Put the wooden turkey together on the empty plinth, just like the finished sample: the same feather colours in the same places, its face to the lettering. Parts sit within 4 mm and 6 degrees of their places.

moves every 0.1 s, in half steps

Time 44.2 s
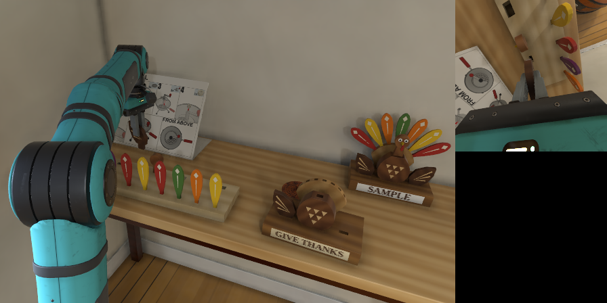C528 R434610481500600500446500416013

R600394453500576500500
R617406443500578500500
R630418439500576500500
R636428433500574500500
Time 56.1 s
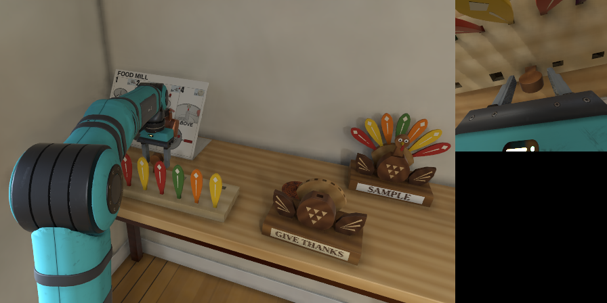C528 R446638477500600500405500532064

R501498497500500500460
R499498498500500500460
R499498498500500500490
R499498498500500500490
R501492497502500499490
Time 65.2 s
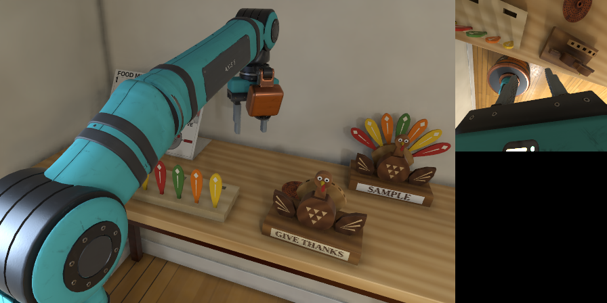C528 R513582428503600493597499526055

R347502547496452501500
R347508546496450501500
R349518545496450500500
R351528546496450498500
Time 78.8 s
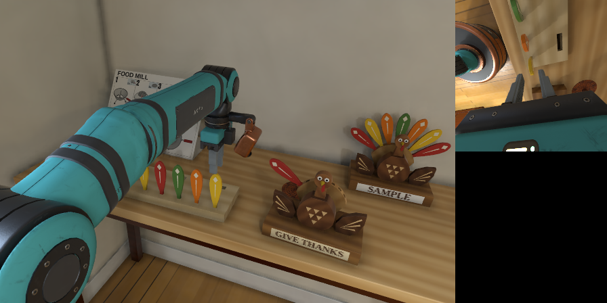C528 R496614434500600500532500595030

R501516497
R502536499
R501554497
R499566498
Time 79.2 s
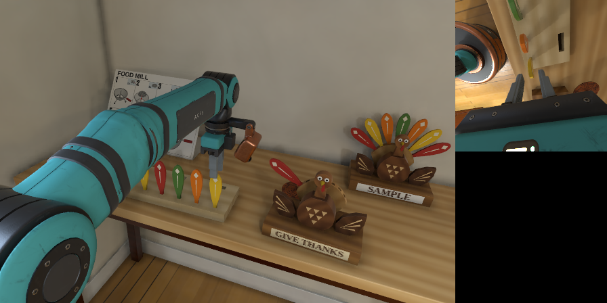C528 R496620434500600500532500595030

R499558498
R499546498
R499526498
hold
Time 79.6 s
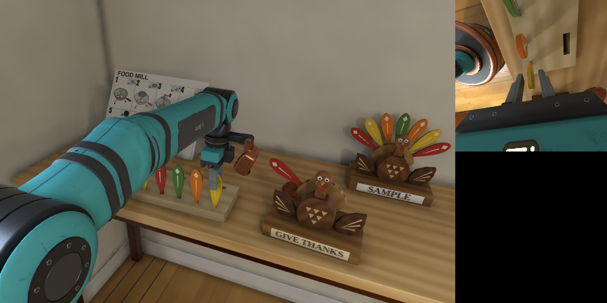C528 R496627434500600500532500595030

hold
hold
R499498498500500500470
hold
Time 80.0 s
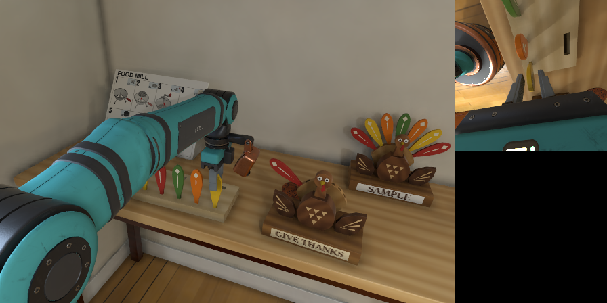C528 R496628434500600500532500595018

hold
hold
R499496498
R499488498
R499478498
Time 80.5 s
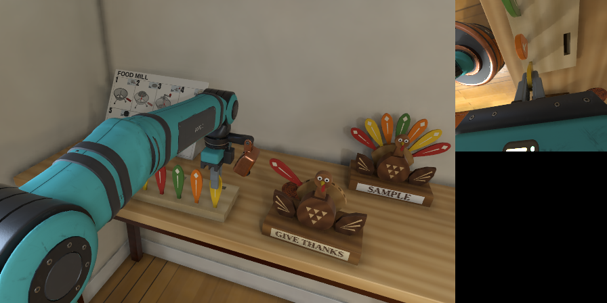C528 R496628434500600500532500595007

R499466498
R499456498
R499448498
R499446496
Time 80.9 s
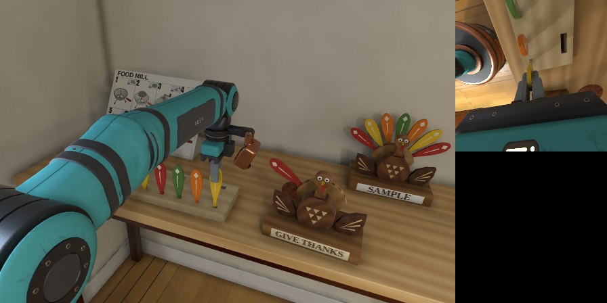C528 R496620434500600500532500595007

R499458498
hold
hold
hold
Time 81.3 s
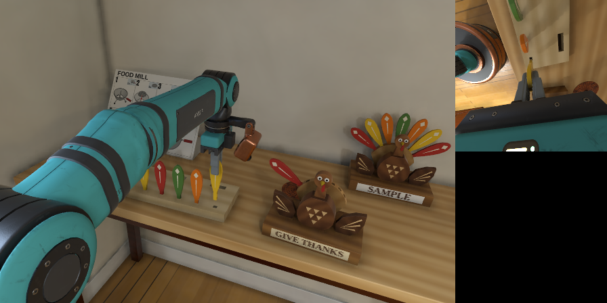C528 R496617434500600500532500595007

hold
R504474499499500498500
R509448501498500494500
R528416507495502485500
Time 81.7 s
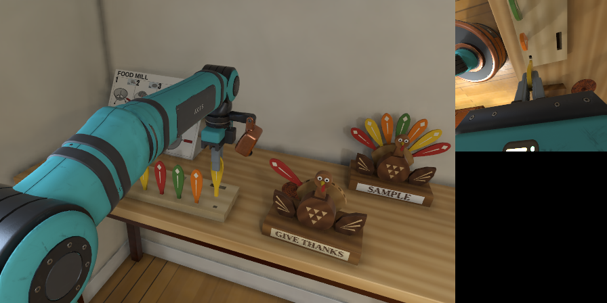C528 R498610434503600499533500595007

R549394513490504472500
R578386517486506460500
R603390517483508453500
R629408515482508449500
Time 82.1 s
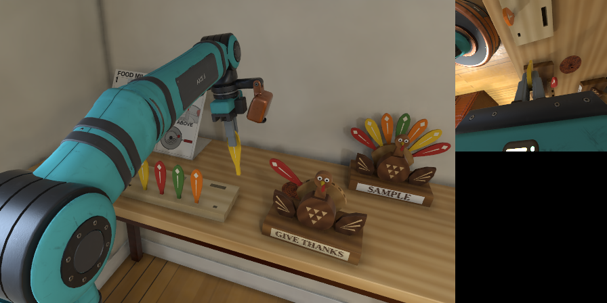C528 R510594437523597492535500594007

R643430513479508448500
R641462514479508450500
R627490516481506454500
R608526514484504461500
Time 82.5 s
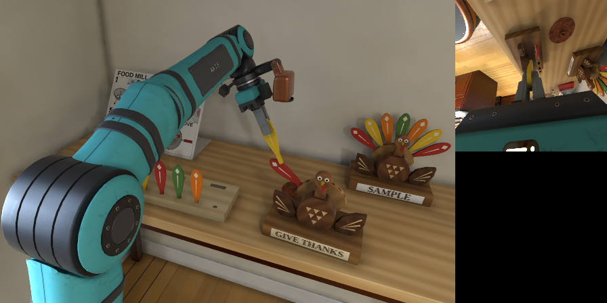C528 R532588440547586480539500592007

R590552507487504469500
R572566500491502480500
R553562492
R531540491
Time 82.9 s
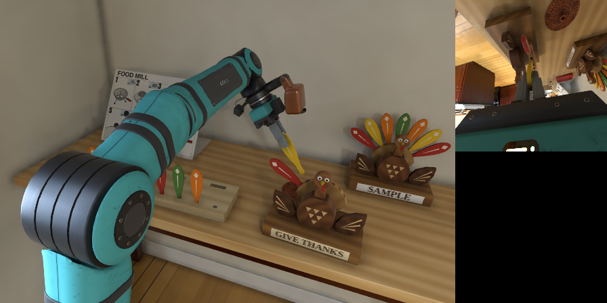C528 R544598440556579475541500591007

R515520493501500497500
hold
hold
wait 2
R505504496
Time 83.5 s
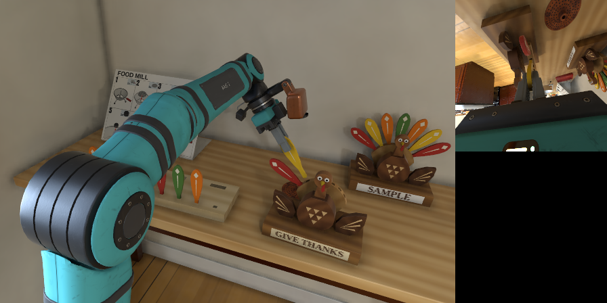C528 R545600440556579475541500591007

R510512493
R514518492
R514518492
hold
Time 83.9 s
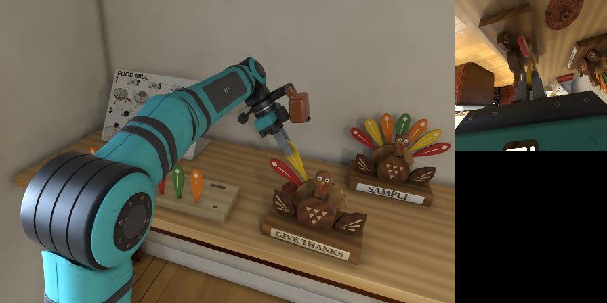C528 R547603439556579475541500591007

hold
hold
hold
R505506496
R512516492500502500500
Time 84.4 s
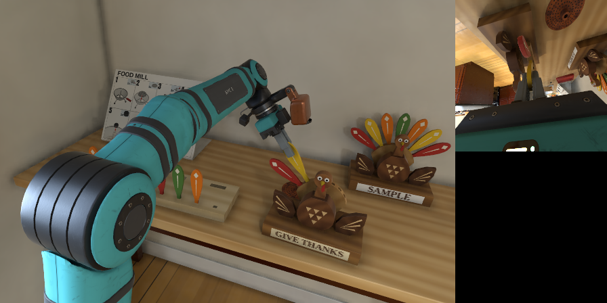C528 R548604439556579475541500591007

R516520491
R516520491
hold
hold
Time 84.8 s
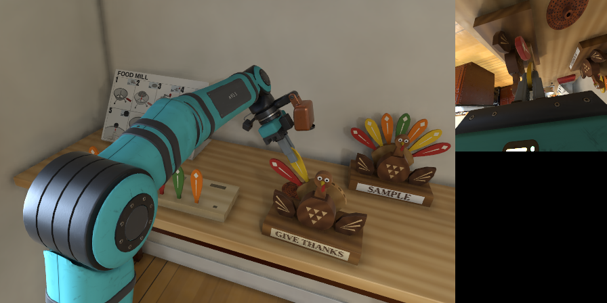C528 R550607438556579475541500591007

hold
R501502497500500500523
hold
hold
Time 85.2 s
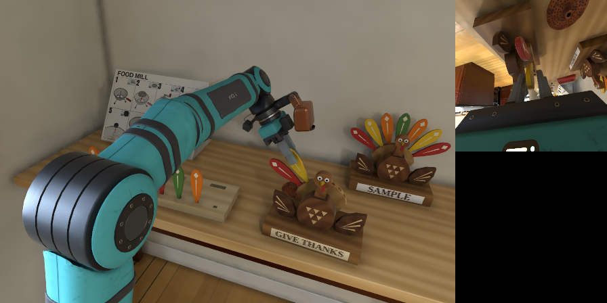C528 R550607438556579475541500591030

hold
R497494499
R488482503
R476466509
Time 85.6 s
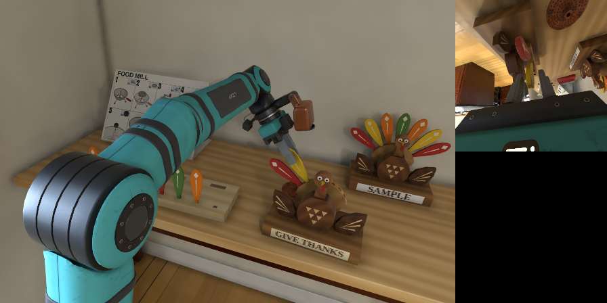C528 R549606438556579475541500591030

R458450515
R444440521502500504500
R417438529506498513500
R390444534512496525500
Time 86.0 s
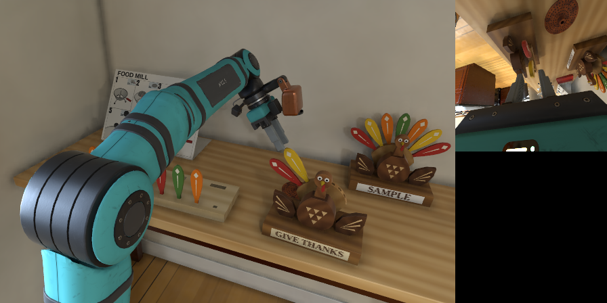C528 R539597442553581476541500591030

R359458529515494537500
R338474520518492547500
R327494503520492552500
R326510489522492553500
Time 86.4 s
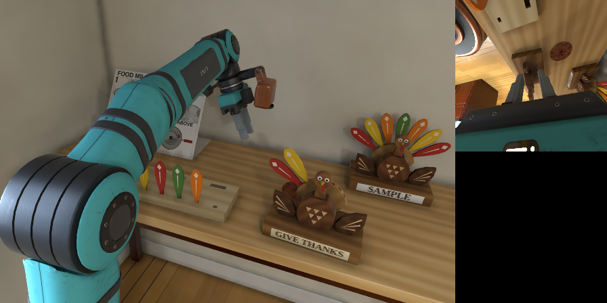C528 R513594445532594487537500593030

R334534474519492553500
R349552465516492547500
R375568464513494540500
R404576469512496532500
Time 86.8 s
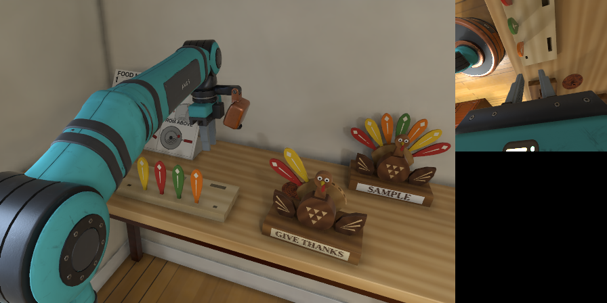C528 R489602441508600497533500594030

R437576478508498523500
R461570486
R482548491503500508500
R492524494
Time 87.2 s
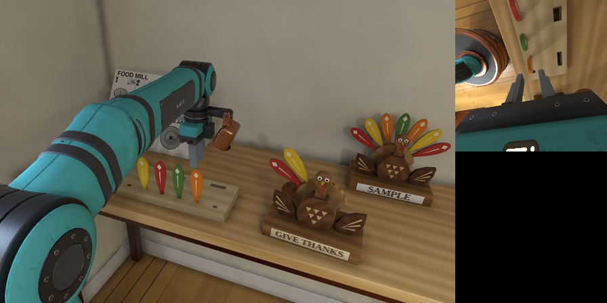C528 R482613439500600500532500595030

hold
hold
hold
R499516498
R499536498
